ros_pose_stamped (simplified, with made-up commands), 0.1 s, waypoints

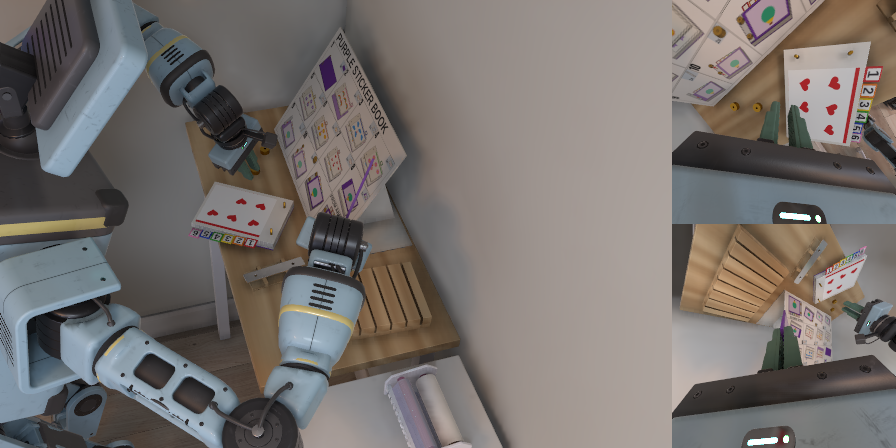R 490 -266 1061, 34 50 -79, -60 77 23, 3. L 531 96 928, 33 6 -94, -86 -38 -33, 13. Base. Camera -68 -1040 2154, 40 55 -73, 83 -55 4
right_pose: {position: {x: 0.4897, y: -0.2657, z: 1.0613}, orientation: {x: -0.273, y: 0.907, z: 0.203, w: 0.250}}
right_gripper: {position: 0.0031}
left_pose: {position: {x: 0.5314, y: 0.0959, z: 0.9285}, orientation: {x: -0.821, y: 0.544, z: -0.123, w: 0.118}}
left_gripper: {position: 0.0134}
base: {forward: 0.0000, left: 0.0000, turn_left: 0.000}

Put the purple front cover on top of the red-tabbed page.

right_pose: {position: {x: 0.4791, y: -0.2370, z: 1.0440}, orientation: {x: -0.207, y: 0.908, z: 0.245, w: 0.270}}
right_gripper: {position: 0.0000}
left_pose: {position: {x: 0.5315, y: 0.0961, z: 0.9287}, orientation: {x: -0.823, y: 0.543, z: -0.118, w: 0.117}}
base: {forward: 0.0000, left: -0.0001, turn_left: 0.000}
